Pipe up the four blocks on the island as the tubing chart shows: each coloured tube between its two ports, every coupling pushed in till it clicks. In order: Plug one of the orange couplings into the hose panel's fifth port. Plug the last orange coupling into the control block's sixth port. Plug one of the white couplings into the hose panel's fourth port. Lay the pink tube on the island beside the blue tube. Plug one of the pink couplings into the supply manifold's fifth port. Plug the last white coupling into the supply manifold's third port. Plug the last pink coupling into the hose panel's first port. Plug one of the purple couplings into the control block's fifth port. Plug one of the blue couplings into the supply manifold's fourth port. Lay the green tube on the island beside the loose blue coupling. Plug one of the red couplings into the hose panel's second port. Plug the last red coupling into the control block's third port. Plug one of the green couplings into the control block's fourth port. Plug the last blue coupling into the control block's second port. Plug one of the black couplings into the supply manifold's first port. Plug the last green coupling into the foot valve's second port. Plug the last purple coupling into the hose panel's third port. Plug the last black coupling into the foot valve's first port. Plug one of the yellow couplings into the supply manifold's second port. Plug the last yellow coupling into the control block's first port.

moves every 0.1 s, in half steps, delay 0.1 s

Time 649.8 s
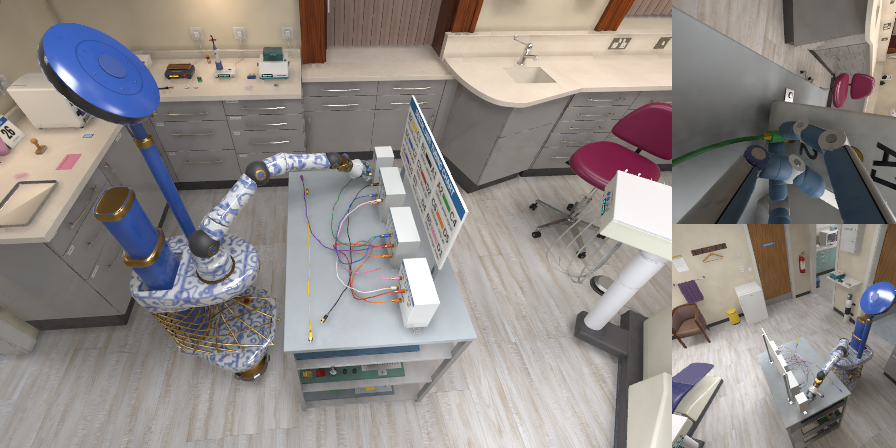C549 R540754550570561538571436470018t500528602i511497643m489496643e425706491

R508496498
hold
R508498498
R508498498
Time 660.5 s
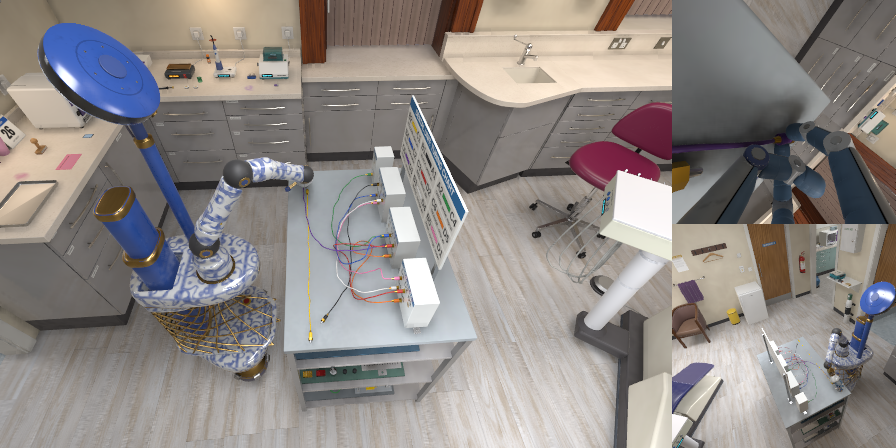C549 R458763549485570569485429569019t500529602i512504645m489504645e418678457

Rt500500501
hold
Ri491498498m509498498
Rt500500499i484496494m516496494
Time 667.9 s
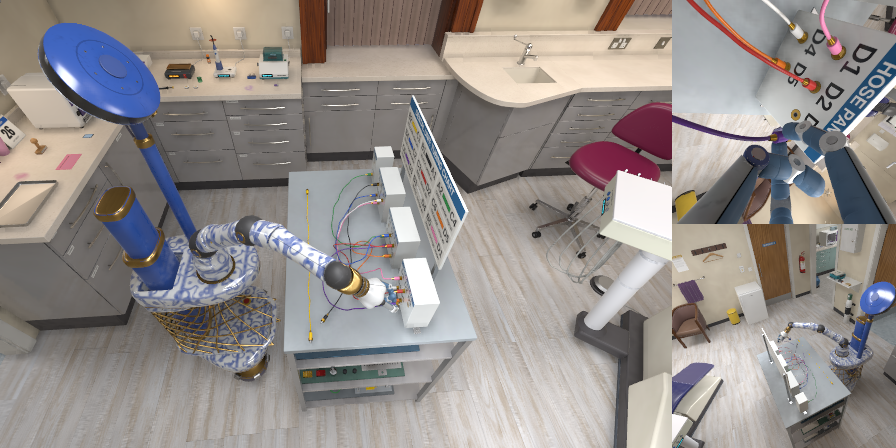C549 R545730367571571505570429505017t500528602i511501646m489500646e434694409

R524538513
R522528509
R520514508
R520504504t500500501
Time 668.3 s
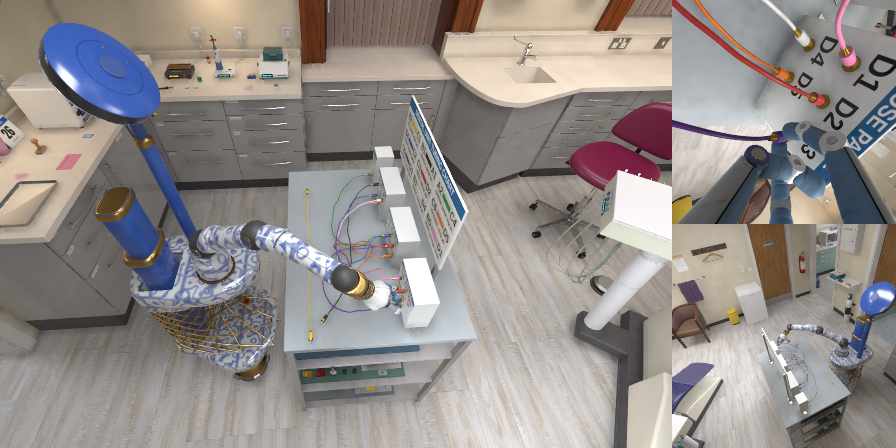C549 R550737370569572507572431507017t500528601i511501646m489500646e438699408

R525498501
R530498501
R521500501
R513500503
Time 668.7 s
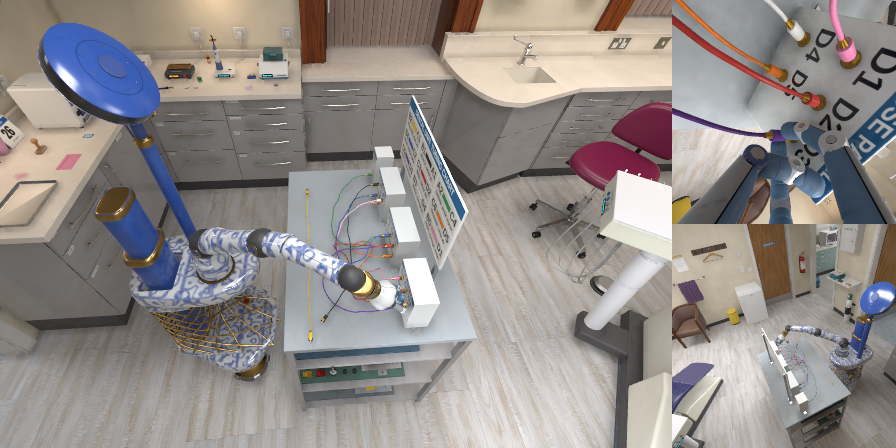C549 R555738370569572507572431507018t500528602i511496644m490497644e442709404

R508500503499498498500
hold
hold
R503498505502506499500
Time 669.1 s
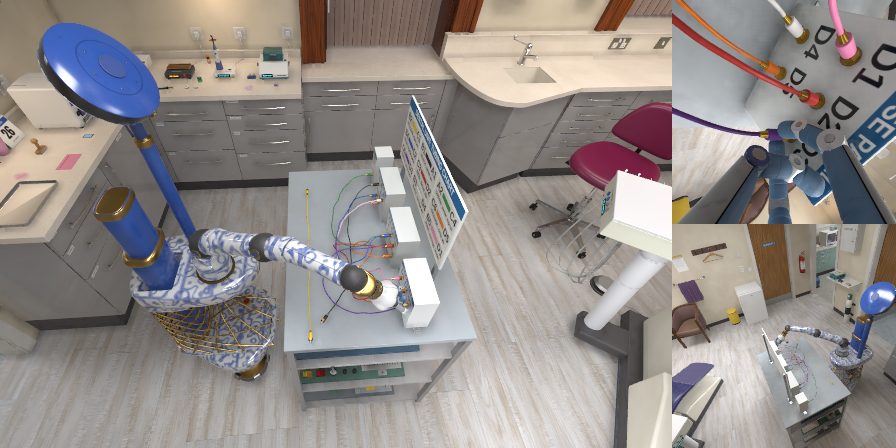C549 R555738370569572507572431507018t500528602i511495644m490496644e443710404

R499494507502510499500
R504494507
R511494504499502498500
R513496503
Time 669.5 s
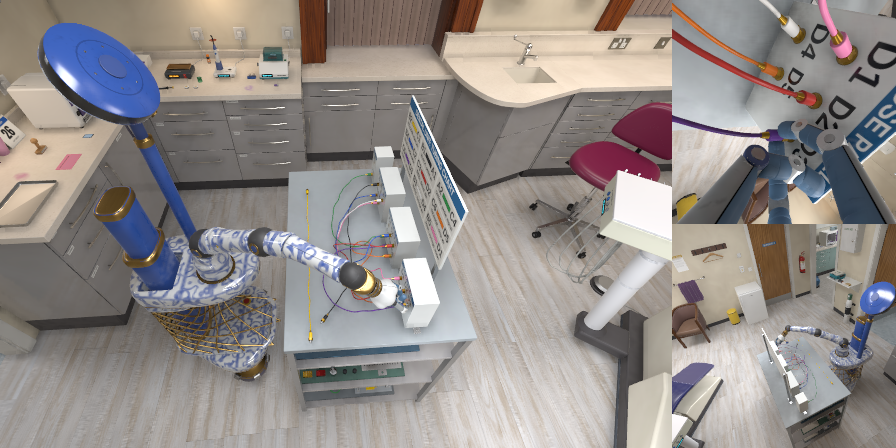C549 R555737370569572504572431504018t500528602i510495644m489496644e442706406

hold
hold
Ri487506495m513504495
Rt500500499i479506489m521503488
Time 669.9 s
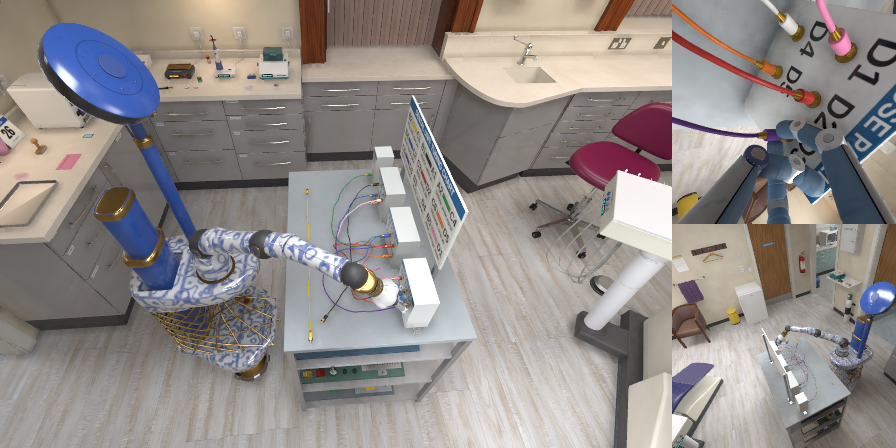C549 R556737370569572504572431504019t500528602i510493643m489495643e443708406

Rm521503489
hold
hold
hold
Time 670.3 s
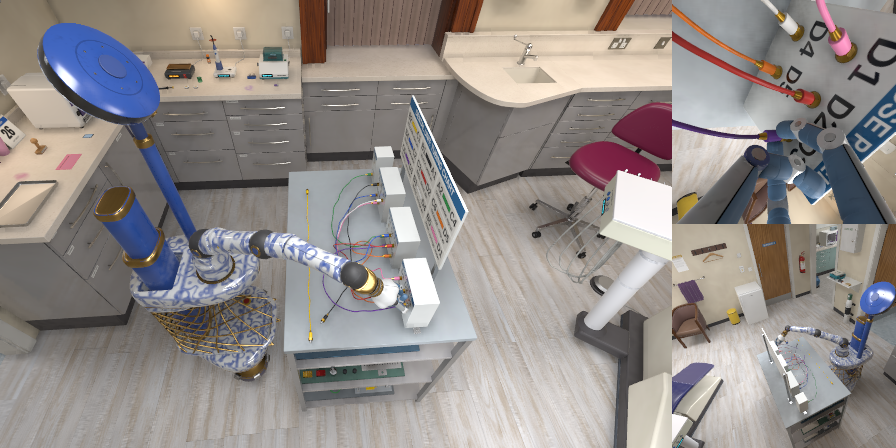C549 R556737370569572504572431504019t500528601i511494642m489495643e443708406

Rt500500501
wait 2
R506496504500502500500
R507494505500504500500
R507494505499504498500
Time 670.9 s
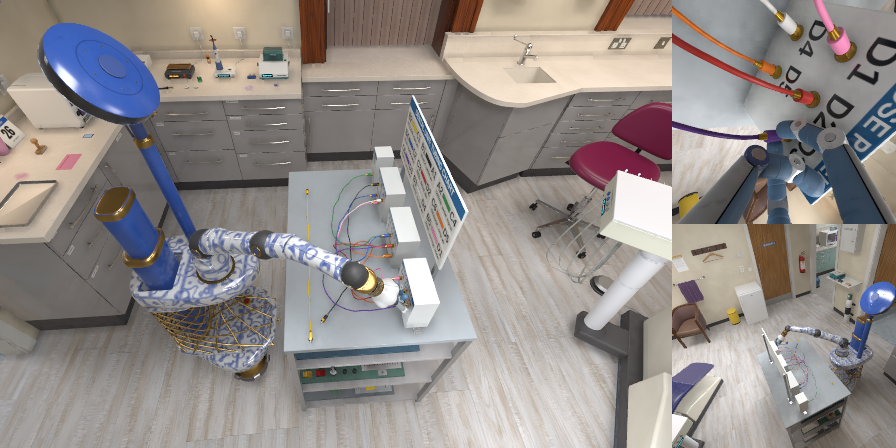C549 R556737370568573503573431503019t500528602i511493642m489495642e443709406

hold
R509496505
hold
hold
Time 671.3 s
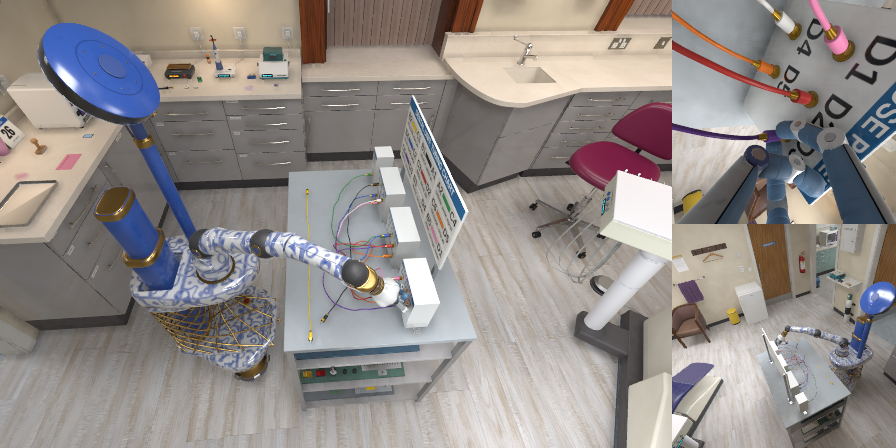C549 R556737371569573502573431502020t500528602i510493642m489494642e443708407

hold
R513496503
R516494505
R519496506501498497500e518564473
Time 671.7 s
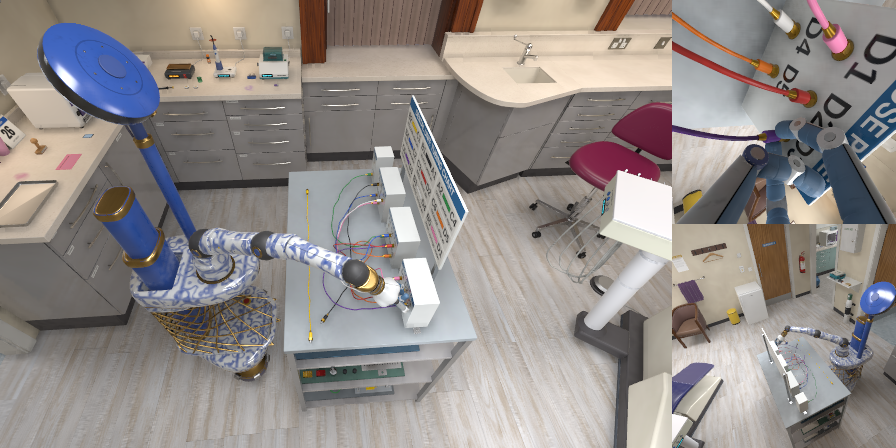C549 R557737371568573502573432502021t500528602i511492641m489493642e444710406

R515498508e517576467
Re509552478
hold
hold
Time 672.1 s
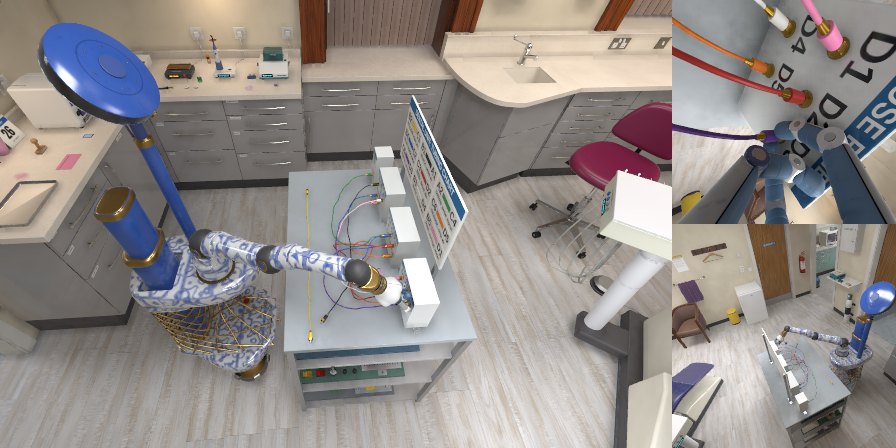C549 R558736371569573502573431502021t500528602i510492641m488491641e447722401

hold
R504496498e487450524
R492500497e476402543
R481502498
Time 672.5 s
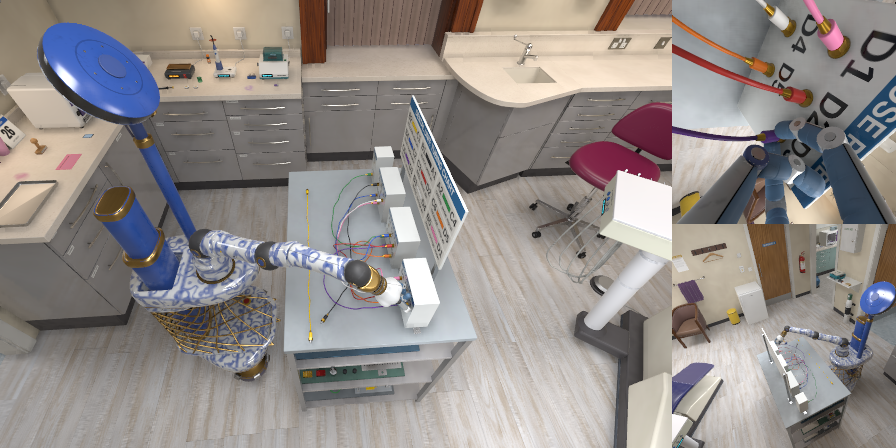C549 R558737371569572503572431503020t500528602i510494642m488493642e445713405

R478502500
R485498501
R491496500
hold
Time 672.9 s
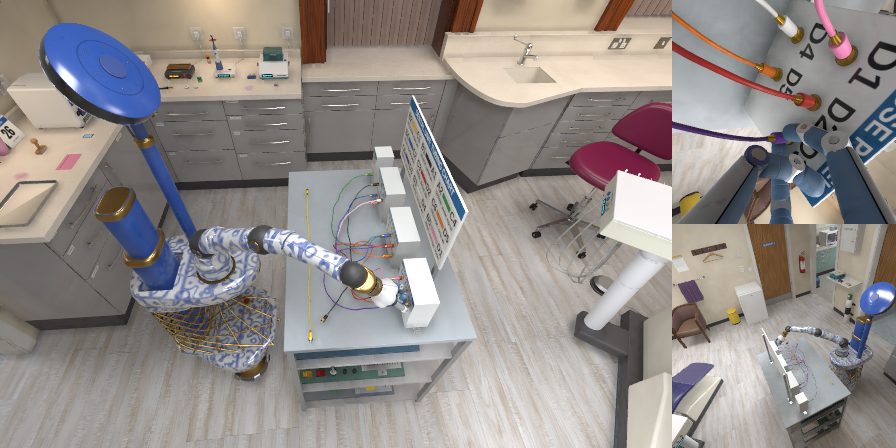C549 R555738371569572503572431503018t500528602i510502644m488501645e442705408

hold
Rt500500499i510505499m490506499
Rm490505499
Ri510505498m490505498
Rt500500501i506505501m495504501
Ri499503502m502502502
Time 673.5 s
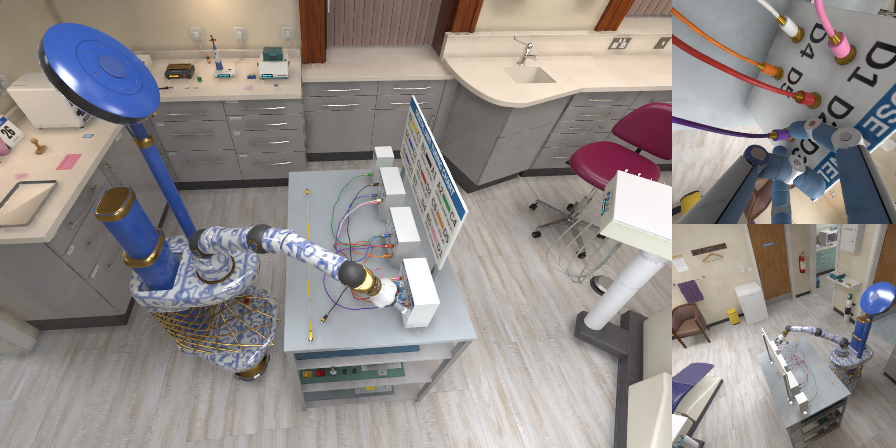C549 R554737371569572503572431503029t500528601i518506643m481506643e441704408

Ri496501503m505502503
hold
Ri497499502
Ri498500501m502500500
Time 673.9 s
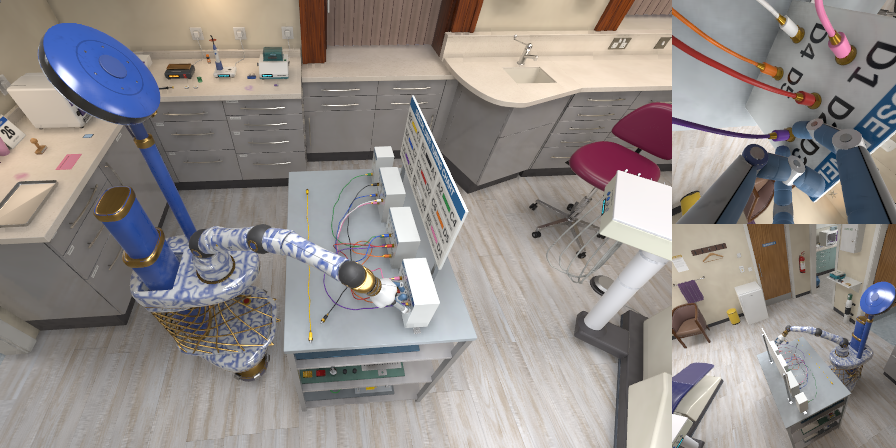C549 R555737371569572503572431503028t500528602i517508646m483509646e441704408

hold
Ri498501500
hold
R497496499i499502501
R484480499500502500500
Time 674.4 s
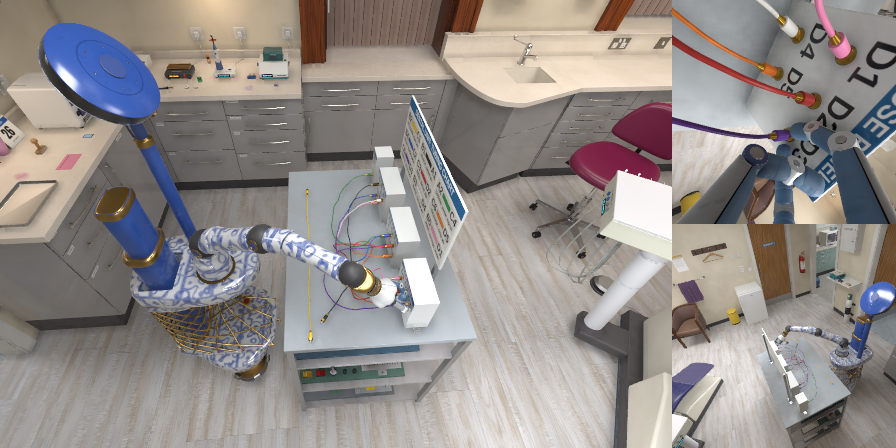C549 R555737371569572503572431503026t500528602i514508646m485509646e441704408

R466464499500504500500i501501501
R457466503500516500500i501499500
R457480503500530500500
R456490506498538501500
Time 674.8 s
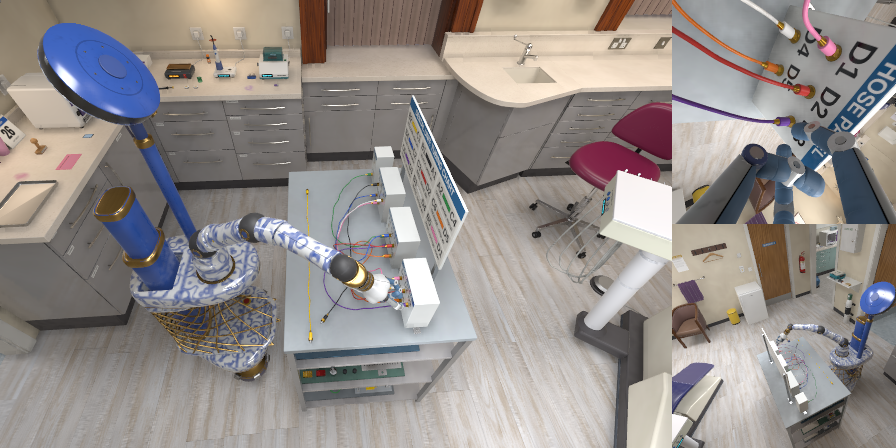C549 R548731371570572497572430496026t500528602i515509647m485509646e436695412

R453494505498538501500
R453496505501538502500
R455498504501540502500
R456498506498540501500
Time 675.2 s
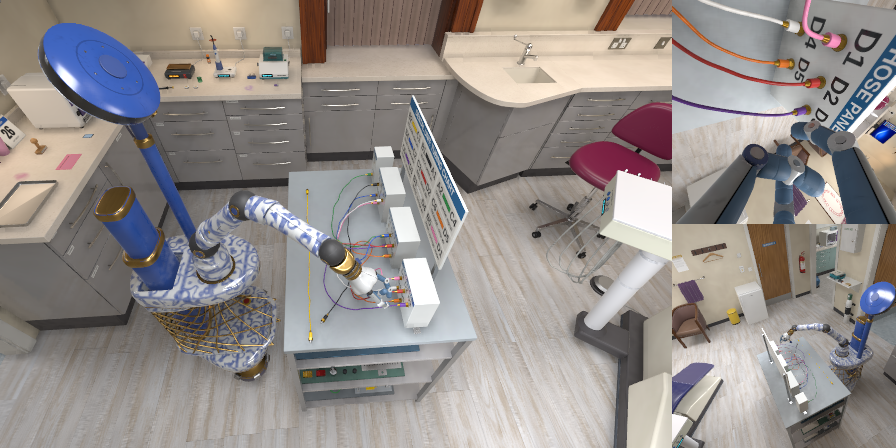C549 R538731371566572478568430477026t500528602i515509647m485509646e428683425

R457498508498540501500
R458498505500540500500
R458498505499540503500
R460496504499540503500
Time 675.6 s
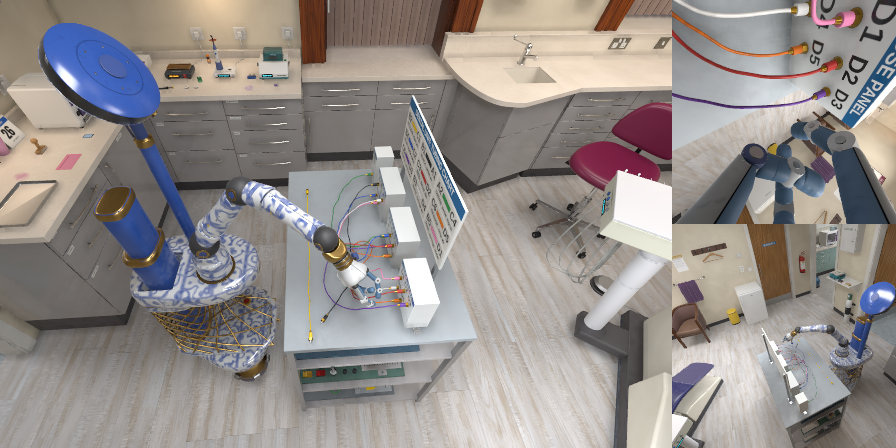C549 R528731371558571461558430459026t500528602i515509647m485509646e424679437

R460496504498540501500
R460500504498540501500
R460502504498540501500
R461504506498542501500
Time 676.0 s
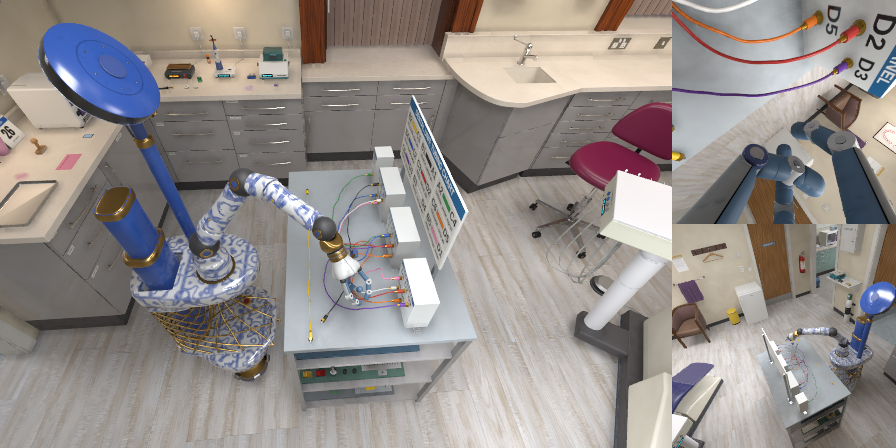C549 R519730371544572446545430444026t500528602i515509647m485509646e424680449

R461506506498542501500
R462510503498540501500
R462514503498540501500
R464518504498540501500
